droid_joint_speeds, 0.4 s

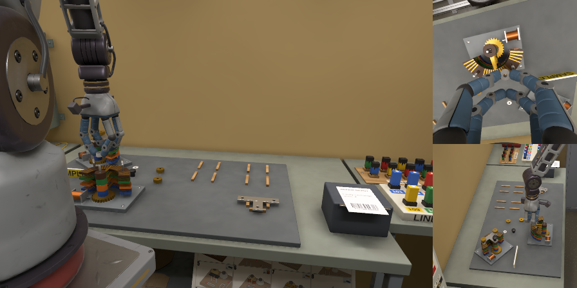R joints -31 33 117 0 30 -62, 647 252 134, 0 -1 -100, -7 100 -1, 12, tips 18 -13 146, 18 15 146, -18 8 143, -18 -5 143. Torso joints 498. Base. Camera 84 -312 388, 87 38 -31, 40 -92 1

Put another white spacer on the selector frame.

[-0.08, 0.01, -0.02, -0.01, 0.02, 0.07, 1.00, 0.000, 0.000, 0.000, 0.000, 0.000, 0.000, 0.000, 0.000, 0.000, 0.000, 0.000, 0.000, 0.000, 0.000, 0.000, 0.000]
